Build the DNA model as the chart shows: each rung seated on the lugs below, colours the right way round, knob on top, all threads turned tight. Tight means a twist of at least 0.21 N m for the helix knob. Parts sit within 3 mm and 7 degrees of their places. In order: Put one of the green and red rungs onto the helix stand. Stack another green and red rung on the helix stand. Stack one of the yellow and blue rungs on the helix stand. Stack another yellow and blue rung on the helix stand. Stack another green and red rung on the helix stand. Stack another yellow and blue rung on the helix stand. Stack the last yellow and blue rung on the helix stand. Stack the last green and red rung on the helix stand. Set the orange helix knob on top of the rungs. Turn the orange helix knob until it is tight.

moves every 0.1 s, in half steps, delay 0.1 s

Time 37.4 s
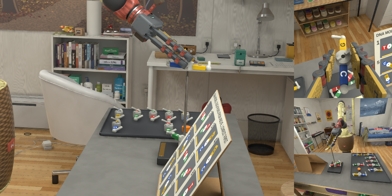C513 R529553603576557468462499407030e387460621

R496510498
R496512498
R498510498
R498506498
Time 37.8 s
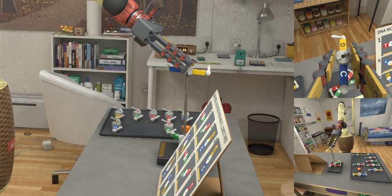C513 R529557603576557468462499407030e388462621

hold
hold
hold
R496498498
R496502498
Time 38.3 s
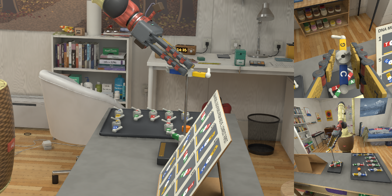C513 R529558603576557468462499407030e388463621

R498506498
R498512498
R498520498
R498528498
